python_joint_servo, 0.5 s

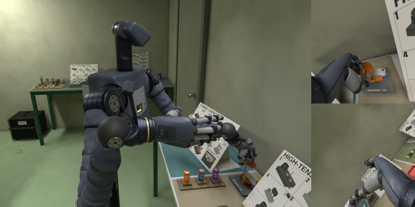R joints 13 36 44 129 91 -77 74, 424 -316 510, 32 95 -4, 95 -32 -2, 96, tips 15 -12 123, 21 106 124, 4 106 125, -13 107 122, -28 104 102. L joints 34 5 -35 86 -15 -96 76, 620 123 117, 14 -6 -99, -69 -72 -5, 9, tips 17 -30 107, 18 -62 108, 7 -45 64, -10 -43 57, -22 -42 52. Torso joints 837. Base. Camera 489 -833 711, -32 89 -32, 94 33 0
right.servo_j([0.224, 0.628, 0.775, 2.260, 1.586, -1.350, 1.299])
right.gripper.move(0.096)
right.move_thumb(0.015, -0.012, 0.123)
right.move_index(0.021, 0.106, 0.124)
right.move_middle(0.004, 0.106, 0.125)
right.move_ring(-0.013, 0.107, 0.122)
right.move_little(-0.028, 0.104, 0.102)
left.servo_j([0.597, 0.087, -0.608, 1.505, -0.258, -1.672, 1.329])
left.gripper.move(0.009)
left.move_thumb(0.017, -0.030, 0.107)
left.move_index(0.018, -0.062, 0.108)
left.move_middle(0.007, -0.045, 0.064)
left.move_ring(-0.010, -0.043, 0.057)
left.move_little(-0.022, -0.042, 0.052)
torso.move(0.837)
base.move(0.000, 0.000, 0.000)

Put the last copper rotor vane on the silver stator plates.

right.servo_j([0.224, 0.627, 0.776, 2.259, 1.587, -1.350, 1.298])
left.servo_j([0.588, 0.085, -0.607, 1.494, -0.261, -1.656, 1.336])
left.gripper.move(0.005)
left.move_thumb(0.017, -0.032, 0.105)
left.move_index(0.019, -0.058, 0.106)
